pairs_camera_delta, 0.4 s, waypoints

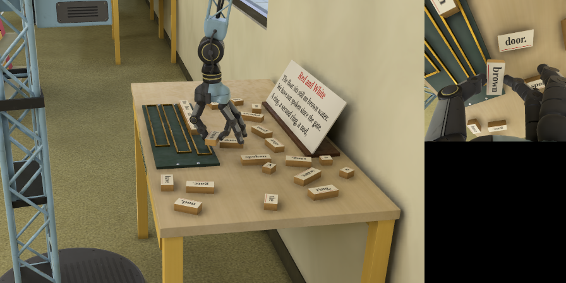R 4 -27 1870, 2 93 36, 97 6 -22, 31, tips 0 -28 176, 30 95 176, 0 26 178, -30 96 176. Base. Camera 754, 2 -93 -38

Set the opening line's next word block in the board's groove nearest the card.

position x=-46 y=-32 z=+80 rotation rx=+0.6 ry=-20.7 rz=-8.3 grip=-15 thumb thumb_x=+0 thumb_y=+8 thumb_z=-2 index index_x=+0 index_y=+0 index_z=+0 middle middle_x=+0 middle_y=-13 middle_z=-4 ring ring_x=+0 ring_y=+0 ring_z=+0 | base forward=+0 left=+0 turn_left=+0.1
